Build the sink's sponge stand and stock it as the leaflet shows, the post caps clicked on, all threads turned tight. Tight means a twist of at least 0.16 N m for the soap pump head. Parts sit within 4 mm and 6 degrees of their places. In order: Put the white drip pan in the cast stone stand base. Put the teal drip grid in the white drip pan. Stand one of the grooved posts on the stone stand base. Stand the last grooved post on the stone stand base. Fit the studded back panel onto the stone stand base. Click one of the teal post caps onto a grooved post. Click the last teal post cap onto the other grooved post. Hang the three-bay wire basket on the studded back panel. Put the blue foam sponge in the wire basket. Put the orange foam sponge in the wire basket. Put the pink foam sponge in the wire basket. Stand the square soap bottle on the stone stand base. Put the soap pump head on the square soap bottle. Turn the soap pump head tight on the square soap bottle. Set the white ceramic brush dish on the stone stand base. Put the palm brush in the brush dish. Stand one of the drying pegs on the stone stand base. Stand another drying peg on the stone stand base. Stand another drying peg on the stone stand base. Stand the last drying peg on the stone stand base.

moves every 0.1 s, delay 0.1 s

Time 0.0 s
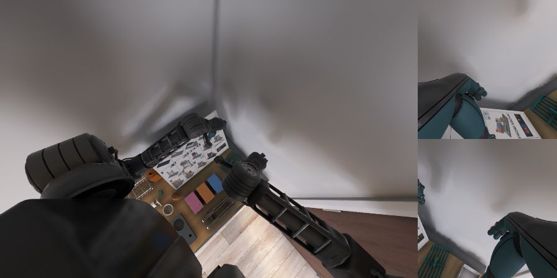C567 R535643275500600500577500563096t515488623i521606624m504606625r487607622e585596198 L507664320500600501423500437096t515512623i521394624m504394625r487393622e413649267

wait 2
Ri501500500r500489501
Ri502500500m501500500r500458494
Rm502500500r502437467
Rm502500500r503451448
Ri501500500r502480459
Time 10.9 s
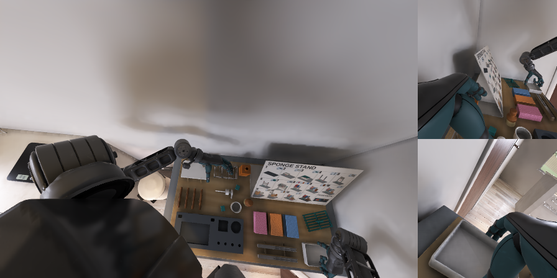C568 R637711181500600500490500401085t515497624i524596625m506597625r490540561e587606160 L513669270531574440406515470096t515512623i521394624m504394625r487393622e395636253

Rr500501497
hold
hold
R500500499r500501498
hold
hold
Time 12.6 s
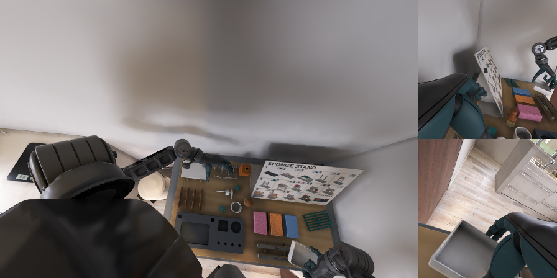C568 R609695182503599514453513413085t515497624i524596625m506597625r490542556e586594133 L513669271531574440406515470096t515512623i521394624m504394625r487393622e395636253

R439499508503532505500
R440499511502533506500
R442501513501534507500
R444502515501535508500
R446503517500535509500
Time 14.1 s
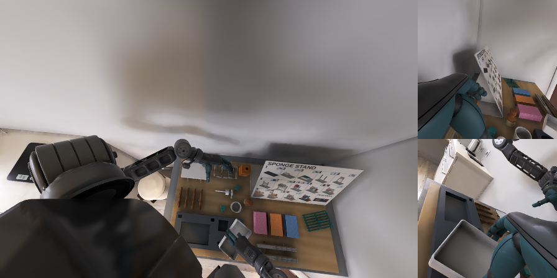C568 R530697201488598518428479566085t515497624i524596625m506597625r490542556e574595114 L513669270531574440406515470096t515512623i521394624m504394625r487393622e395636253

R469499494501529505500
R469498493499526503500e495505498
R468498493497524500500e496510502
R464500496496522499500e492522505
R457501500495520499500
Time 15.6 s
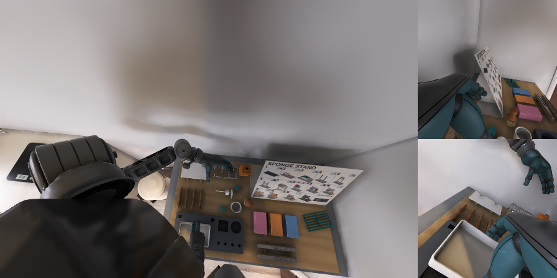C568 R483699206490599511514490599085t515497624i524596625m506597625r490542556e552625121 L513669270531574440406515470096t515512623i521394624m504394625r487393622e395636253

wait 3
R500502499
R499504498501500501500e502499502
R499505497
R499505498
R499505499
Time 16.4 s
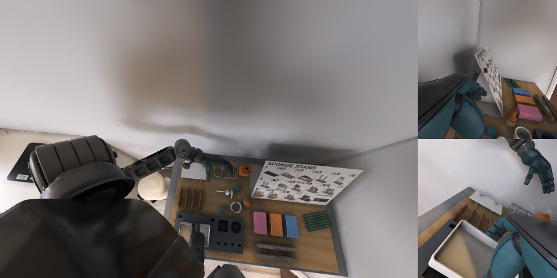C568 R482701205490599512514489598085t515497624i524596625m506597625r490542556e552625121 L513669271531574440406515470096t515512623i521394624m504394625r487393622e395636253

R500503500
R501503500
R500504499
hold
R500501499
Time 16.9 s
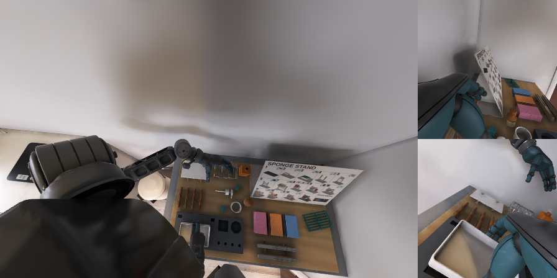C568 R482703205490599512514490599085t515497624i524596625m506597625r490542556e552626121 L513669270531574440406515470096t515512623i521394624m504394625r487393622e395636253

R501501500499500500500
R500503501497499500500
R500503502495499501500
R500503502495499501500
R501503501497500499500
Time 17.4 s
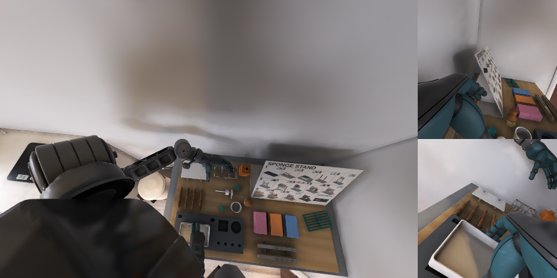C568 R482704205489599508513493599085t515497624i524596625m506597625r490542556e552626122 L513669271531574440406515470096t515512623i521394624m504394625r487393622e395636253

R501504501499500498500
R500504501500500497500t501521501m500490500r500501500
R499504501500500495500
R499504501499500495500
R499505500499500495500
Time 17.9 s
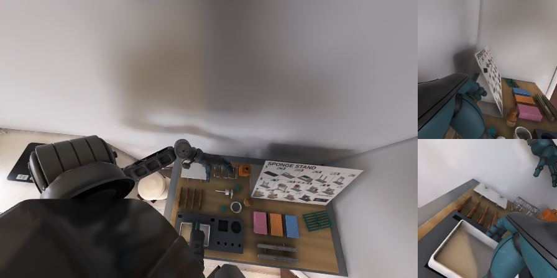C568 R482706205492600505512496599085t515496624i524596625m506596625r490543556e550628124 L513669270531574440406515470096t515512623i521394624m504394625r487393622e395636253

R499505500500500496500
R499505500500500497500
R499505500500500498500
R499505501500501498500
R500500500500500500500
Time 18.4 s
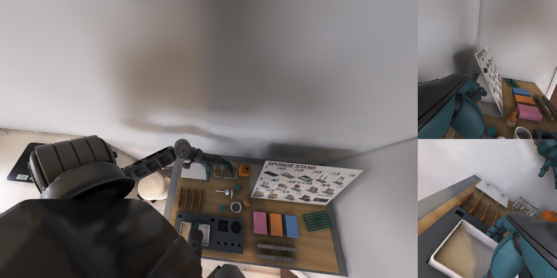C568 R482709206500600505512496599085t515496624i524595625m506596625r490543556e547631125 L513669270531574440406515470096t515512623i521394624m504394625r487393622e395636253

hold
hold
hold
hold
hold
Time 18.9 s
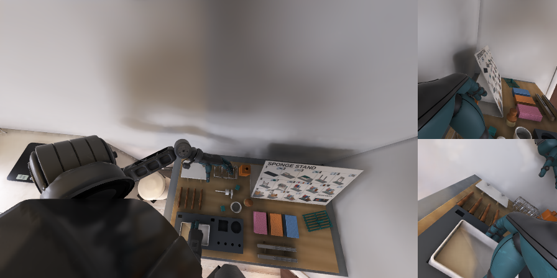C568 R482709206500600504512496599085t515496624i524595625m506596625r490543556e547631125 L513669270531574440406515470096t515512623i521394624m504394625r487393622e395636253

Rt502518501i499489501m500492500
Rt501508501i500496500m500497500
Rt500499500i500501500m500501500
Rt500497500i500503500m500503500
Rt500496500i500504500m500505500
Rt500492499i500509499m500509500r500498504
Rt500493498r500499505
